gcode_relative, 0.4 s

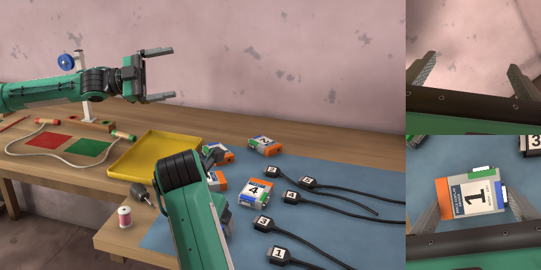R 513 72 30, 37 31 -87, 64 -76 1, 96. L 540 373 272, 84 -50 21, 20 64 74, 110. Camera 270 -464 544, 35 81 -46, 92 -40 0

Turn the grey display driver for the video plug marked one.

T1 G91 G1 X2.3 Y-6.4 Z-0.2 A0.2 B-0.1 C-16.3 S85.0
T2 G91 G1 X-0.5 Y-42.8 Z-20.1 A11.0 B-5.2 C-12.3 S110.0
